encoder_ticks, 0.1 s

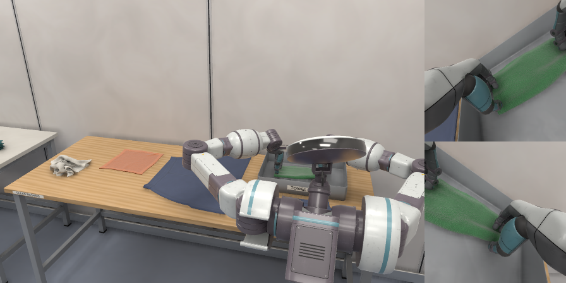R joints 129 27 -92 91 58 -72 67, 891 5 835, -1 0 -100, 100 3 -1, 39, tips 21 30 153, 29 89 155, 6 90 154. L joints -47 130 83 96 63 -63 56, 888 239 836, 0 -1 -100, -100 -2 0, 36, tips 21 -30 154, 30 -86 155, 6 -86 155. Torso joints 249. Base. Camera -966 -10 1799, 87 30 -40, 31 -95 -2
3516,2359,1004,3079,2708,1224,2813,39,21,30,153,29,89,155,6,90,154,1513,3529,2991,3145,2768,1337,2685,36,21,-30,154,30,-86,155,6,-86,155,249,0,0,2048

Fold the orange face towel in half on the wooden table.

3516,2358,1004,3079,2708,1224,2813,37,21,30,153,30,88,155,6,87,154,1512,3529,2991,3144,2769,1337,2685,37,21,-29,154,30,-87,155,6,-87,155,249,0,0,2048
